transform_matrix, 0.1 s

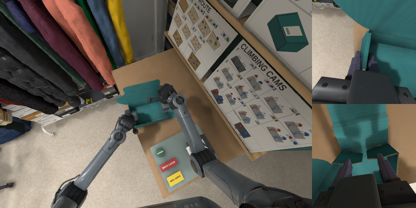R 490 -99 81, 1 1 -100, -99 -12 -1, 61. L 485 121 36, 51 0 -86, 11 -99 6, 18. Base. Head -9 69. Camera 216 -8 855, 36 -5 -93, -15 -99 0
right matrix: 0.124 -0.992 0.010 0.490 -0.992 -0.124 0.005 -0.099 -0.004 -0.010 -1.000 0.081; gripper: 0.061
left matrix: 0.856 0.112 0.505 0.485 0.127 -0.992 0.005 0.121 0.502 0.060 -0.863 0.036; gripper: 0.018
base: 0.000 0.000 0.000
head: -0.151 1.201

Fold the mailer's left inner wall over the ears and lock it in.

right matrix: 0.125 -0.992 0.000 0.486 -0.992 -0.125 0.001 -0.101 -0.001 0.000 -1.000 0.072; gripper: 0.062
left matrix: 0.851 0.112 0.513 0.485 0.096 -0.994 0.057 0.125 0.516 0.001 -0.857 0.032; gripper: 0.010
head: -0.150 1.200
